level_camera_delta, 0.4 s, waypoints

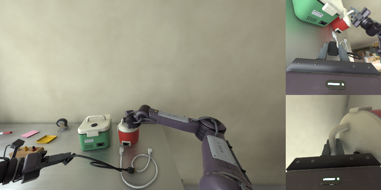R -111 338 642, -31 39 87, 14 92 -37, 14. L -335 366 335, 60 40 70, 69 -70 -19, 31. Camera 511, 0 24 97, 100 0 0

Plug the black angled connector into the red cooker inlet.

R494403490500500500487 L579447517488497451469
